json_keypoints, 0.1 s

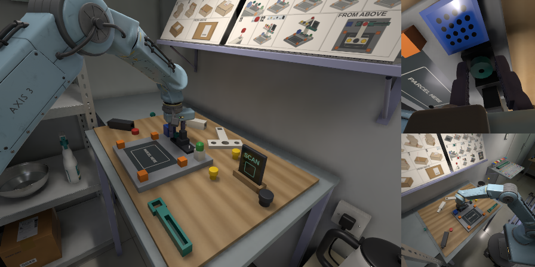R 653 -121 65, 0 0 -100, 62 -78 0, 32. Camera 43 -358 392, 87 19 -44, 24 -97 5
{"arm": {"points": [652.6, -121.1, 184.6, 636.5, -100.4, 64.7, 668.7, -141.1, 64.6]}}

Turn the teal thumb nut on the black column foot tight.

{"arm": {"points": [647.0, -127.0, 184.6, 623.0, -116.5, 64.7, 670.7, -136.8, 64.6]}}
